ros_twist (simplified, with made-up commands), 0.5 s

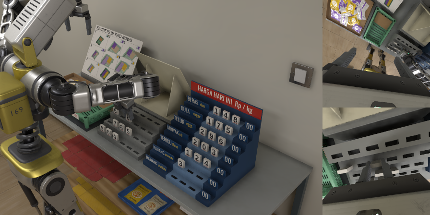R 434 -63 111, 26 0 -97, 1 -100 0, 29. L 403 220 469, 0 0 -100, 30 -95 0, 110. Base. Camera -445 -1208 1043, 59 61 -53, 71 -70 -2

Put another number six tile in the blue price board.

right_twist: {linear: {x: -0.041, y: -0.026, z: 0.100}, angular: {x: 0.00, y: 0.00, z: 0.00}}
right_gripper: {position: 0.019}
left_twist: {linear: {x: 0.000, y: 0.000, z: 0.000}, angular: {x: 0.00, y: 0.00, z: 0.00}}
left_gripper: {position: 0.110}
cmd_vel: {linear: {x: 0.000, y: 0.000}, angular: {z: 0.000}}
